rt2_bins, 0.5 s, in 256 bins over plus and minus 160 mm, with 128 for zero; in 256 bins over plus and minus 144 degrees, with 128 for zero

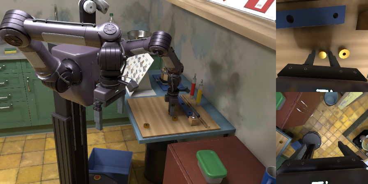R 406 -313 368, 0 0 -100, 0 -100 0, 110. L 359 372 26, 0 0 -100, 58 -82 0, 44. Base. Camera 836 -905 842, -43 78 -46, 86 51 5

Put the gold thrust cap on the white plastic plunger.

0 128 128 128 128 128 128 0 128 128 126 128 128 128 218 128 128 128
